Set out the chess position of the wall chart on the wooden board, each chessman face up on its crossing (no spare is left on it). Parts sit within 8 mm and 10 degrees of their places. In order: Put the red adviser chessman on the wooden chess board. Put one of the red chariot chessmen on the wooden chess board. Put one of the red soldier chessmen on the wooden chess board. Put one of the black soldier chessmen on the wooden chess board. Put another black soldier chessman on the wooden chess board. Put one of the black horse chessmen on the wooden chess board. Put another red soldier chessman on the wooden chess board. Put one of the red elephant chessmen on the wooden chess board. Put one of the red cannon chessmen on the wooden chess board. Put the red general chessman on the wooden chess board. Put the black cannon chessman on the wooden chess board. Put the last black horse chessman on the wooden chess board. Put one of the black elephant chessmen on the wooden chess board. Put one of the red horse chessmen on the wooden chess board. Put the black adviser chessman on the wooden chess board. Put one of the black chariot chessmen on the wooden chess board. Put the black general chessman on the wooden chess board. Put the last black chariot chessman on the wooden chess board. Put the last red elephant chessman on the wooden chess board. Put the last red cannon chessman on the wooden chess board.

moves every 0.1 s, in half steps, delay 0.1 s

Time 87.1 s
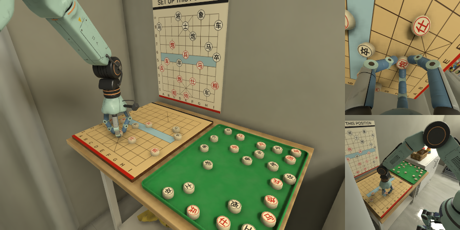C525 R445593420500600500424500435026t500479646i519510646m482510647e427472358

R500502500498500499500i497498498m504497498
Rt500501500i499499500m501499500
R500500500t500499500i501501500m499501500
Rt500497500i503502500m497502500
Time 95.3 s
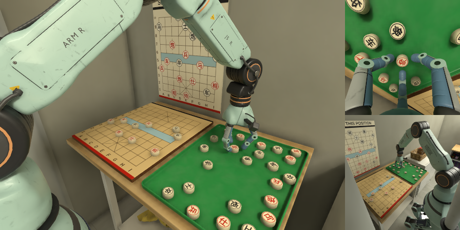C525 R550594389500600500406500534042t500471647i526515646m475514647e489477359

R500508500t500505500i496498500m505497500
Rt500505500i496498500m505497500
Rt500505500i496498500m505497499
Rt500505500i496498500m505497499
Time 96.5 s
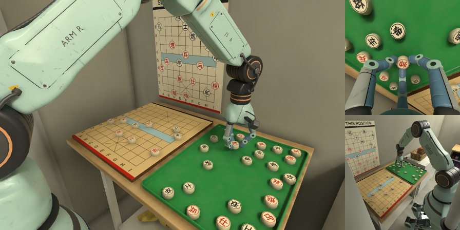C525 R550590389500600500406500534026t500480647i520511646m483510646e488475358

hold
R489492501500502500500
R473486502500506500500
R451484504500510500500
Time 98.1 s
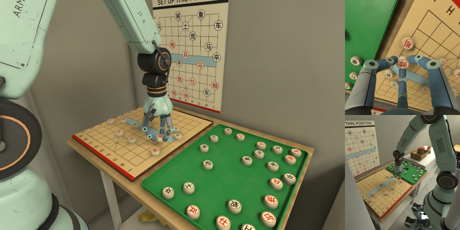C525 R484584395500600500427500568026t500480647i520511646m483510647e453451355

R386504511499520502500
R387508510500520503500
R393508509500520503500
R407510507500516503500
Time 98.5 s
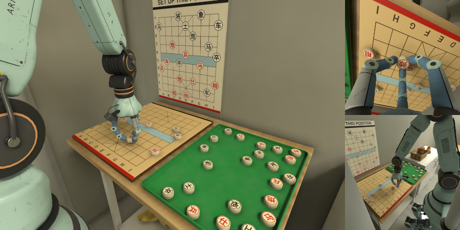C525 R459585397501600500438501578026t500480647i520511646m483510647e444448354

R423512507500514503500
R444514506500510503500
R466516504499506502500
R485522503
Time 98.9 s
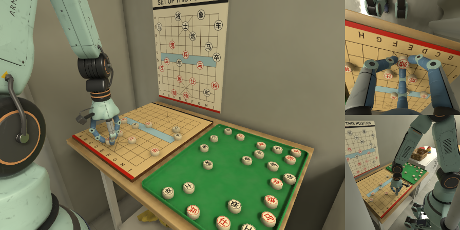C525 R442588398500600500447500585026t500480647i520511646m483510647e440449357

R494526501
R500522500502500501500
R500514500
Ri495496497
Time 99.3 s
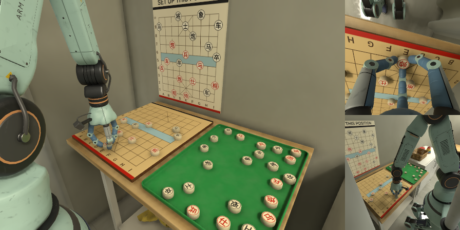C525 R439593399500600500448500585026t500480647i520511646m483510647e440451362

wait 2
Rt500503499i496497499m503498499
R500500500t500501500i499499500m501499500
R500498500t500499500i501501500m499501500
Rt500497500i503502500m497502500
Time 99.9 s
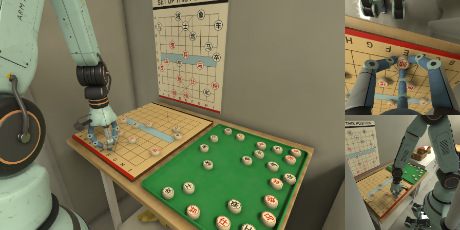C525 R439593399500600500448500585027t500479647i520512646m483510647e440451362

R500496500t500495500i504503500m496503500
R500492500t500487500i511506500m488507500
R500482500i507504500
R503474500
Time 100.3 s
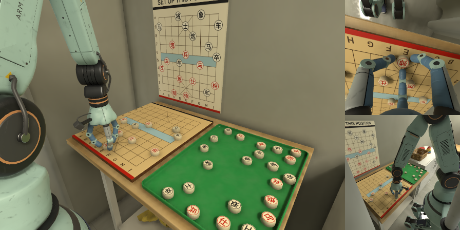C525 R439592399500600500448500585043t500470647i527516646m476514647e440451361

R511478496
R521484493
R541488487
R561488482
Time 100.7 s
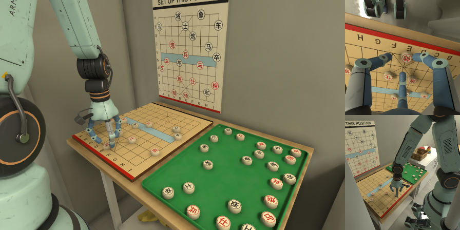C525 R443587397499600500448500585053t500465647i529517646m470518647e440448356

R577488474
R588490470
R595494468500502497500
R600496468
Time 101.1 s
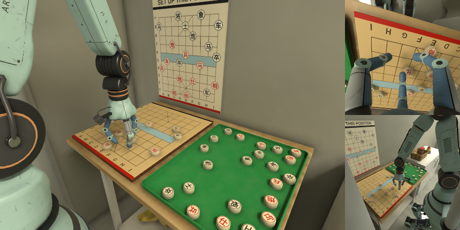C525 R460585392499600500448499585053t500465647i529517646m470518647e444447351

R604496466
R602500466498502499500
R604500466
R603502467
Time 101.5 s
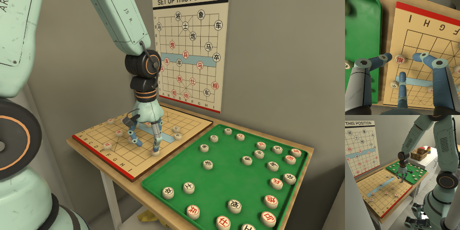C525 R482584384499600500449499586053t500465647i529517646m470518647e451448350

R604504466
R602506466500502497500
R597506468
R593508470
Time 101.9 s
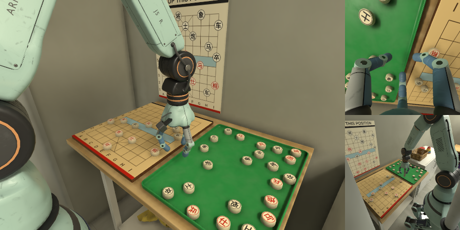C525 R504585377500600500450499587053t500465647i529517646m470518647e460451350

R584512472
R567512477500502500500
R548512485
R527512491
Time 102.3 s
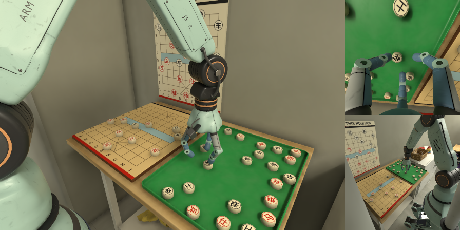C525 R521587371499600500451499587053t500465647i529517646m470518647e471456350

R514508496
hold
hold
hold
R499512502t500505500i496498500m505497500
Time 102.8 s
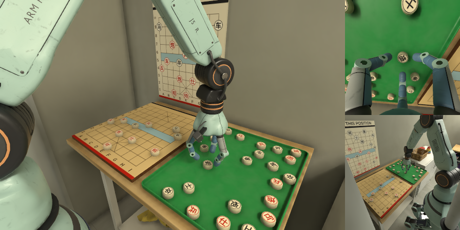C525 R524588370500600500451499587053t500465647i529517646m470518647e474458350

R499522502498500499500
R499526502t500506500i496498500
R500524500t500506500i496498500m505497500
R498518499t500505500i496498500m505497500
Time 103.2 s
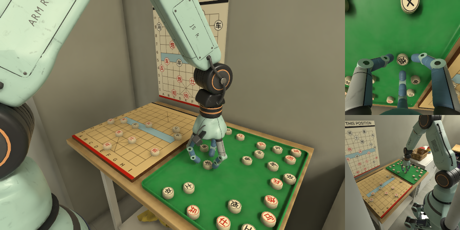C525 R524592370500600500451500587044t500470647i526515646m474515647e475460351

R500514500t500505500i496498500m505497500
Rt500505500i496498500m505497500
R500502500t500505500i496498500m505497500
Rt500505500i496497500m505497500
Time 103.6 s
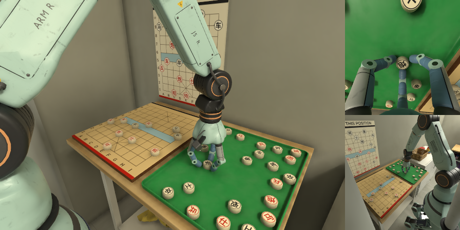C525 R524595370500600500450500587032t500477647i522513646m480512647e477462352

Rt500505500i496497500m505497500
Rt500502499i499499499m503498498
R500498500t500505497i494497497m507496496
R500494500
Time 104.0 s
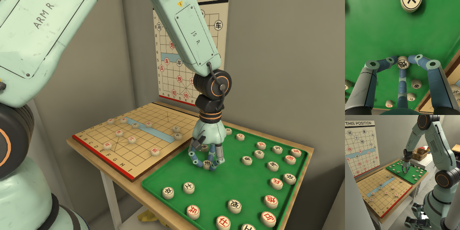C525 R524595370500600500451500587027t500480647i520512647m482511648e477461352

R500486500m506496497
R500474500i495497498
R500468500
R500478500
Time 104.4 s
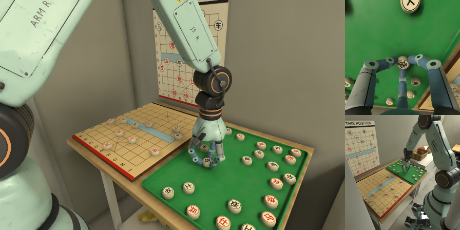C525 R524592370500600500451500587026t500480646i519511646m483510647e475460351

hold
hold
hold
R495494509500502500500
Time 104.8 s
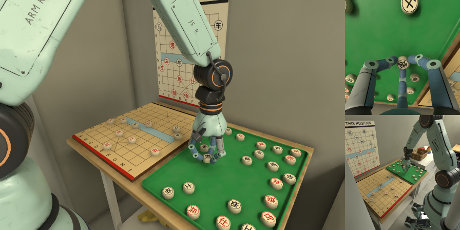C525 R524589370500600500451500587026t500480646i520511646m483510647e474458350

R490488522500506500500
R482484542500512500500
R475486560502518501500
R469488577502522501500
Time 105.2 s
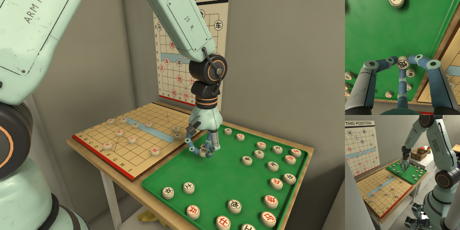C525 R521587377500600500457500590026t500480646i520511646m483510647e471458351

R464490586500524500500
R461492594500528500500
R458494600500530500500
R457496601502530501500
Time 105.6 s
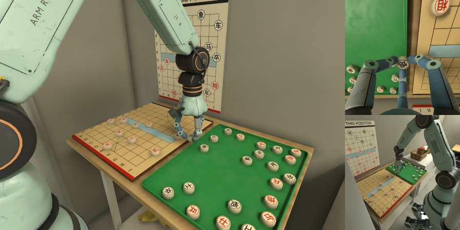C525 R513585396500600499475501597026t500480646i520511646m483510647e467458358

R458500600502528501500
R457502601502530501500
R457506601502530501500
R459508596502528501500
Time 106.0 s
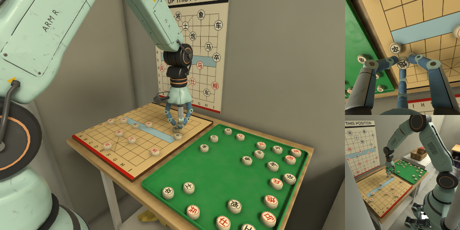C525 R504585419500600500497500600026t500480646i520511646m483510647e464463367

R462508592500526500500
R466510581500524500500
R472512567503520500500
R481514546503514500500
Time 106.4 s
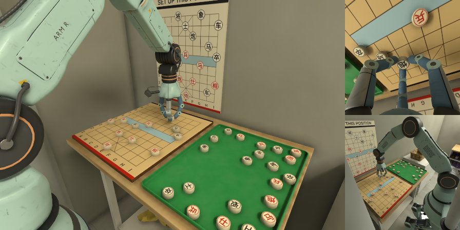C525 R496587438500600499516501599026t500480646i520511646m483510647e462470377

R487516528502508501500
R494520513
R499524504
R500522500
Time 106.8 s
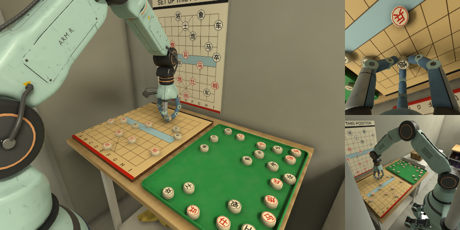C525 R494591443500600500521500598026t500480646i520511646m483510647e462475382

R501514498
R500508500
R500502500
Rt500504499i494498498m505496498
hold
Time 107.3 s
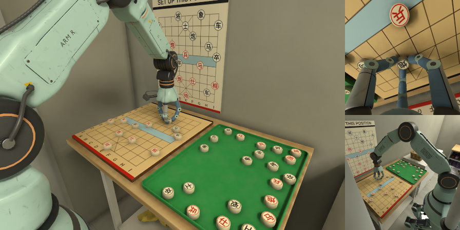C525 R494593443500600500521500598026t500480646i519511646m483510646e462476383

Rt500503499i495498498m504497498
Rt500501499i499499499m501499499
R500500500t500499500i501500500m499501500
Rt500497500i503501500m497502500
R500498500t500495500i504503500m496503500
R500496500t500486500i512507500m488507500
R500490500t500489500i508505500m490506500
R500482500
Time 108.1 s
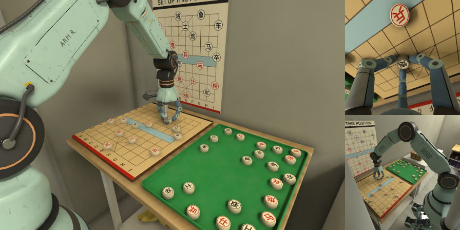C525 R494593443500600500521500598038t500473647i524514646m478513647e462476383

R501476498m497501500
R508478493500496500500
R520482485500492500500
R535486472500484500500
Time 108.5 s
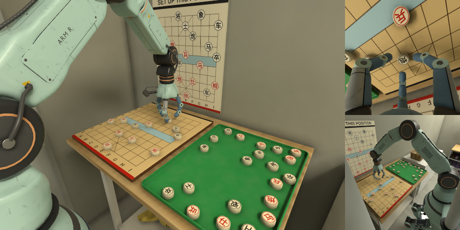C525 R494588443500600500520500598052t500466646i530517646m470517647e462474381

R549488458500476500500
R563490443500468500500
R574492436498464499500
R581494431498460499500
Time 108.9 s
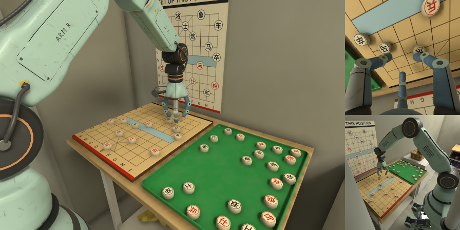C525 R504586434500600500503500600052t500466646i530517646m470517647e466471376

R583498428500458500500
R582504430500460500500
R579508433501460498500
R569510443500466497500
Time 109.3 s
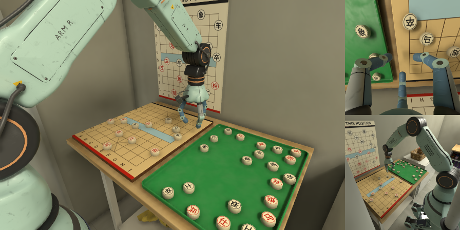C525 R522585418499600500473500596052t500466646i530517646m470517647e473470369

R557512451498472499500
R538512466498480499500
R523512480500488500500
R510506490500494500500
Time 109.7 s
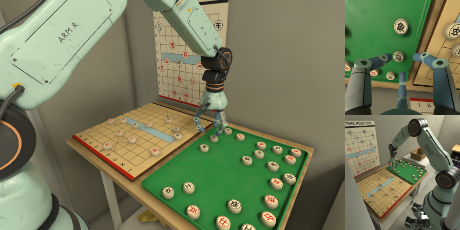C525 R535588408500600500453500588052t500466646i530517646m470517647e480472366

R503502497
hold
hold
R500512503t500505500i497498500m504498500
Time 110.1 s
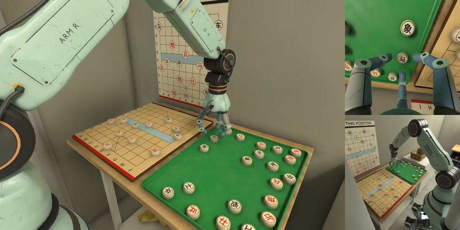C525 R536589406500600500450500587052t500466646i530517646m470517647e481473365

R500522503
R500526503t500505500i497498500m504498500
R500524500t500505500i497498500m504497500
R500518500t500505500i497498500m504497500
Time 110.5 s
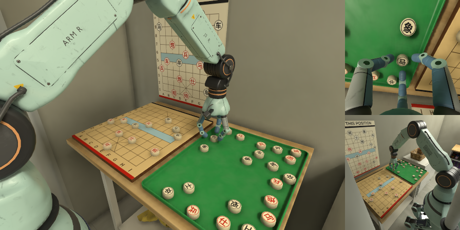C525 R536593407500600500450500587044t500471646i527516646m474515647e482475366

R500514500t500505500i497498500m504497500
Rt500505500i497498500m505498500
Rt500505500i497498500m505498500
Rt500505500i497498500m505498500
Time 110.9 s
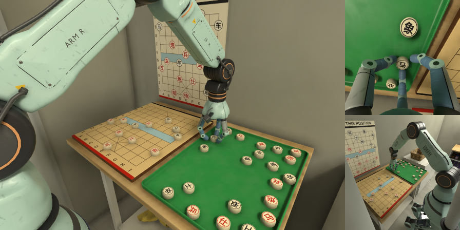C525 R536595407500600500450500587033t500477646i523513646m479512647e483477367

R500500500t500505500i497498500m504497500
Rt500505500i497498500m504497500
Rt500501500i499500500m502499499
R500494500t500504498i495497498m506497497
R500486500
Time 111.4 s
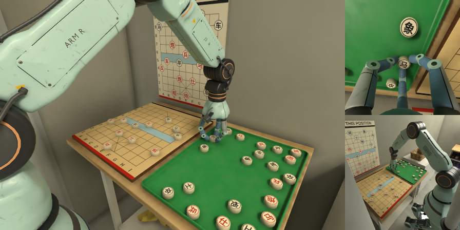C525 R536595407500600500450500587027t500481647i521512647m482510647e483477367

R500474500
R500468500
R500478500
hold
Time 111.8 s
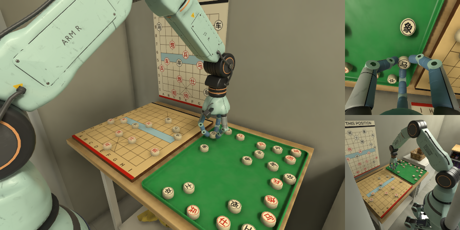C525 R536590407500600500450500587026t500482647i521512646m483510647e481474366

R500500500
hold
R499500502
R495494506500506500500
R488488511500514500500
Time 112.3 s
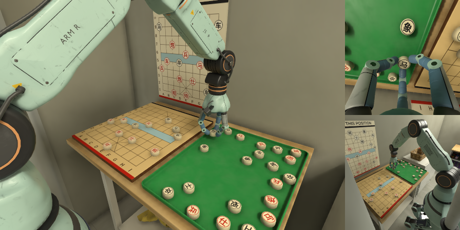C525 R536589407500600500450500587026t500482647i521512646m483510647e481474366

R479486519498524499500
R471486530498534499500
R463486540500544500500
R455488546502552501500
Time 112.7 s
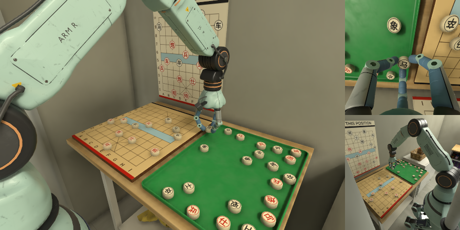C525 R532587411501600500466501594026t500482647i521512646m483510647e478472367

R453492549500556500500
R450494552500560500500
R450496552500560500500
R449498551500560503500
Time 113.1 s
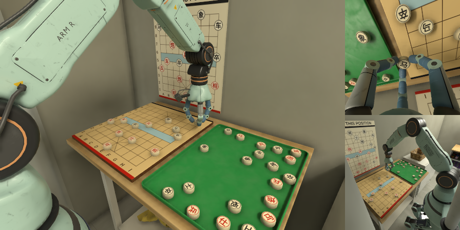C525 R522585422501600500507500600026t500482647i521512646m483510647e473471371

R450500550500560503500
R450500552500560500500
R452500551500558500500
R450500552500560500500
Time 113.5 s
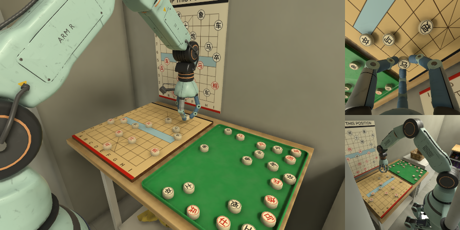C525 R511584433500600499550500587026t500482647i521512646m483510647e468473376

R450500552502560501500
R449500554502562501500
R452500551500560500500
R452500551500558500500
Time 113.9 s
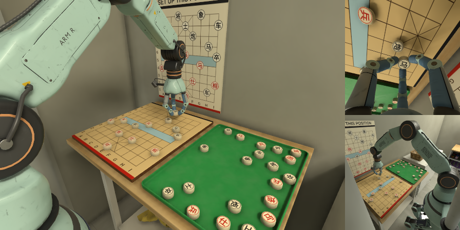C525 R500584445500600500583500556026t500482647i521512646m483510647e464475381

R449502551500560500500
R449500551500560500500
R450500550502560501500
R452500551502560501500
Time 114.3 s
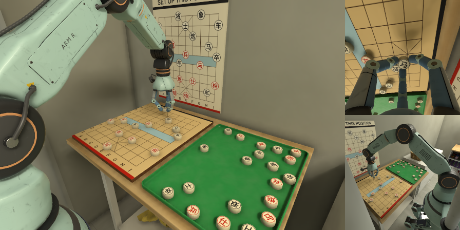C525 R489584456500600499599500514026t500482647i521512646m483510647e459479387

R450500552500560500500
R449500554500560500500
R450502552500560500500
R452506551500560500500i494498498m504497498
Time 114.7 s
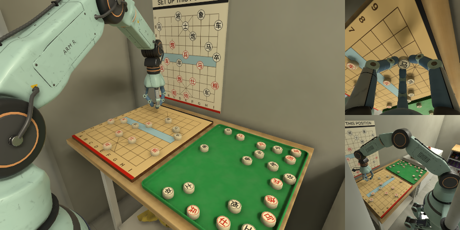C525 R478584468500600500595500469026t500482647i521512646m483510647e454485393

R453508549500558500500
R454510548502554501500
R459512541502548501500
R467512535500540500500
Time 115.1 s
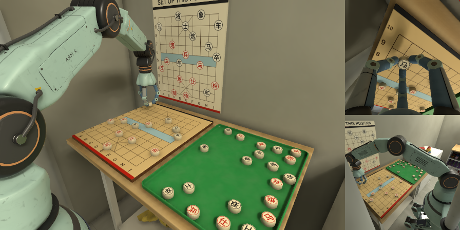C525 R468586479500600500574500432026t500482647i521512646m482510647e449494399

R476512524500528500500
R486514514500518500500
R494520508
R497526503
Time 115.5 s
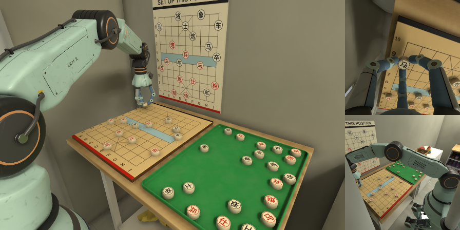C525 R462589484500600500556500417026t500482647i520512646m482510647e446501403

R499522502
R500514500
Ri496497498m506497498
hold
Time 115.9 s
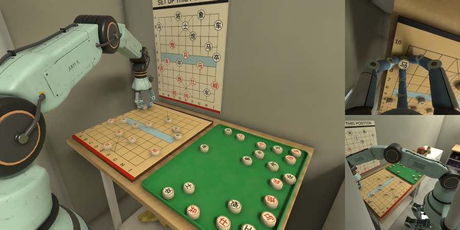C525 R462593485500600500555500417026t500482647i520512646m482510647e446504404

hold
Rt500502499i498499499m503499499
Rt500501500i499500500m499500500
R500500500t500498500i502501500m498501500
Rt500496500i504502500m496502500
R500496500t500487499i510506500m491506499
R500490500t500485500i511506501m489507500
R500480500t500489500i506503501m492505500
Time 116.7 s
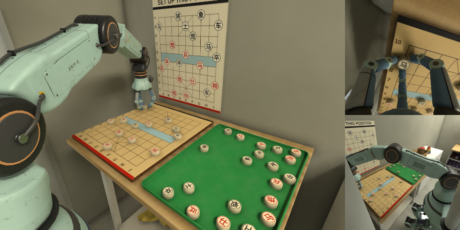C525 R462593485500600500556500417035t500476647i525514646m478512647e446504404

R501476498i501501500
R508476491500502500500
R515484478
R527488460500502500500
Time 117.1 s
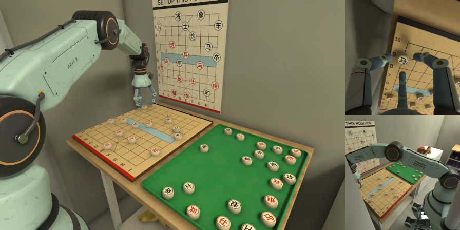C525 R463588484500600500555500417053t500466647i530518646m471517647e447500402

R538488443500502500500
R550488428500502500500
R559490414500504500500
R565492406500504500500
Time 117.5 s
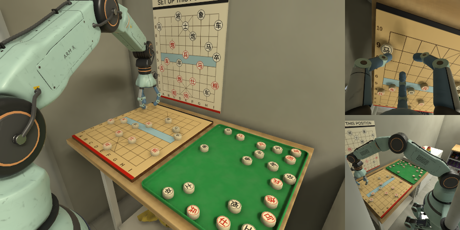C525 R471586472500600500554500416053t500465647i530518646m471517647e451487395

R566494404498504499500
R568496403498504499500
R567498400499504502500
R567498400499504502500
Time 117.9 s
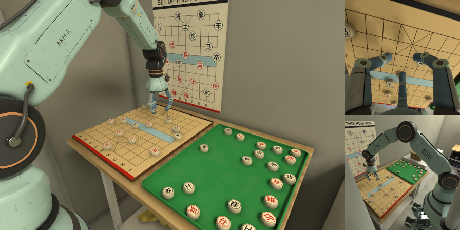C525 R485585451500600501551501414053t500465647i530518646m471517647e457474384

R568500403498504499500
R566500404498504499500
R566500404498504499500
R566502404498504499500
